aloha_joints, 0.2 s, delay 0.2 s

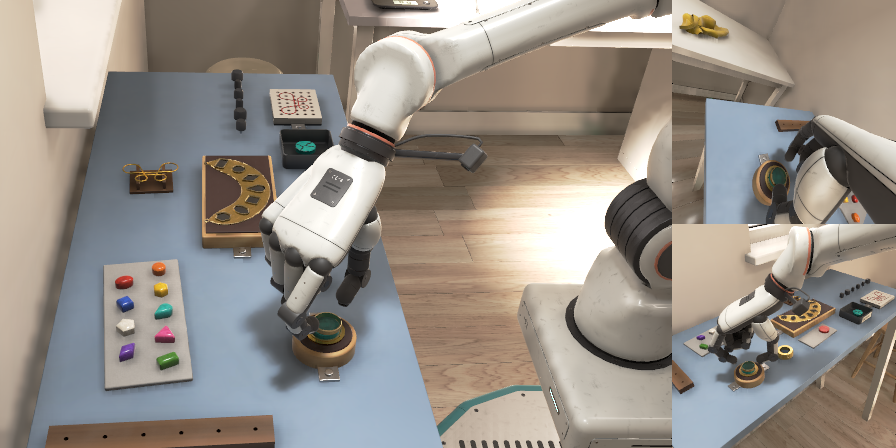R joints -5 -7 120 24 51 -80, 519 154 49, 1 0 -100, 64 77 0, 27, tips 23 33 155, 24 99 157, 9 63 96, -14 61 84, -32 58 76. Torso joints 292. Base. Camera 596 865 684, -9 -81 -57, -100 6 8
[-0.096, -0.117, 2.101, 0.415, 0.899, -1.402, 0.19, 0.023, 0.033, 0.155, 0.024, 0.099, 0.157, 0.009, 0.063, 0.096, -0.014, 0.061, 0.084, -0.032, 0.058, 0.076, 0.292, 0.000, 0.000, 0.000]

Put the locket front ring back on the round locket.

[-0.096, -0.140, 2.050, 0.350, 0.971, -1.362, 0.19, 0.023, 0.033, 0.155, 0.024, 0.100, 0.156, 0.009, 0.062, 0.105, -0.014, 0.057, 0.094, -0.030, 0.056, 0.084, 0.292, 0.000, 0.000, 0.000]
